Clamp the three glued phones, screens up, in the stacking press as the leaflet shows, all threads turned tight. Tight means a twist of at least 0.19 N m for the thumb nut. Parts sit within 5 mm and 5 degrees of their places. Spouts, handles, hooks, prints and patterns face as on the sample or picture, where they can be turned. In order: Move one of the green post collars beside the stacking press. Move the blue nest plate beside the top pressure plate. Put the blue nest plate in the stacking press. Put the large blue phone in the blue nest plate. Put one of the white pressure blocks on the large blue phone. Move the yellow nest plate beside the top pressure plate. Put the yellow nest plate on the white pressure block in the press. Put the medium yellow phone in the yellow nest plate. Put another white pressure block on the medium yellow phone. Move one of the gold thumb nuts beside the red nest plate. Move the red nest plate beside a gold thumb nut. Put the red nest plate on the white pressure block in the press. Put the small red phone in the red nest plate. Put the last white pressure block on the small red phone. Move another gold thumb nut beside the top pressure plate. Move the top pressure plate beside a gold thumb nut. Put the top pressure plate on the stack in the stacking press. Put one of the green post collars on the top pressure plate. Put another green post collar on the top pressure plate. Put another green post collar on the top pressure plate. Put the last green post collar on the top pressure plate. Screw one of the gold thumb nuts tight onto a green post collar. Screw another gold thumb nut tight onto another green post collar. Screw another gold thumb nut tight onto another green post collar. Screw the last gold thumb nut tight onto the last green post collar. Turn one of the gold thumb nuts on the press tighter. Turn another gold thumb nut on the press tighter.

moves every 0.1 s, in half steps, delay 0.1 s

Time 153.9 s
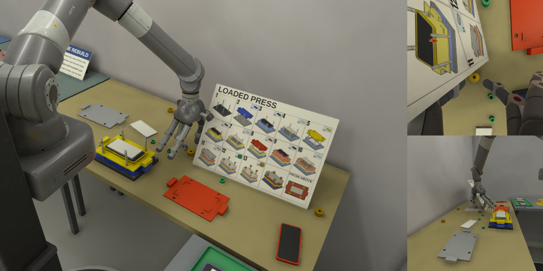C536 R502686494505599491429497430039t500466676i530621660m500528678r470623658e422554491

R500502500m500501500
R500510500i500503497
R500518500
R500526500
R500532500
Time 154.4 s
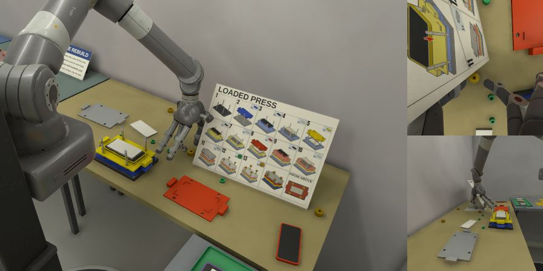C536 R502688494505599491429497430037t500468676i530625657m500529678r470623658e423557492

R500528500
R500518500
R500506500
R500502500
hold
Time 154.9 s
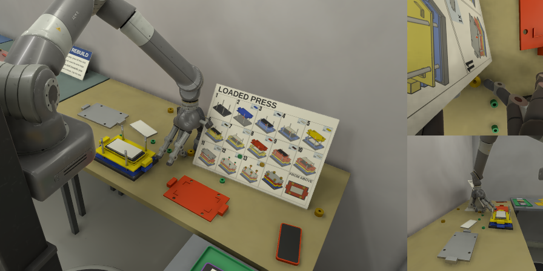C536 R502693495505599491429497430037t500469676i530625657m500529678r470623658e424560492

R500502500498500499500
hold
Rt500499501
Rt500503500m500496500
Rt500510500m500489500
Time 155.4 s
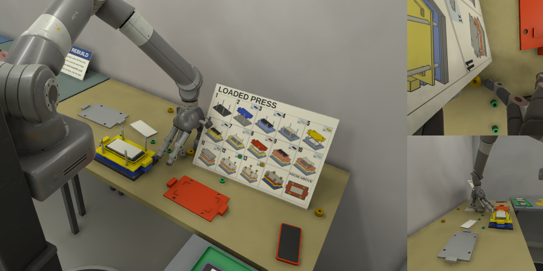C536 R502693495506599491429498430036t500469676i530625657m500529678r470623658e423560493

Rt500503499i500499501m500496499r500501499
Rt500507498i500493506m500490497r500498502
Rt500510497m500485495r500494505
Rt500511497i500492506m500485495r500491507
Rt500511497i500492506r500491507
